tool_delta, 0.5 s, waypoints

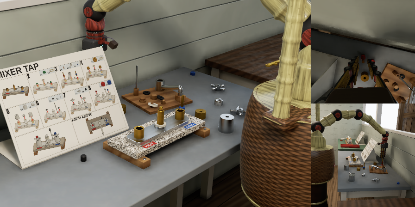R -193 716 1804, 1 100 0, 46 0 89, 30. Base. Camera 810, 2 40 92, 100 -4 0

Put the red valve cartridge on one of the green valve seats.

R501500526500500500493 B500500500
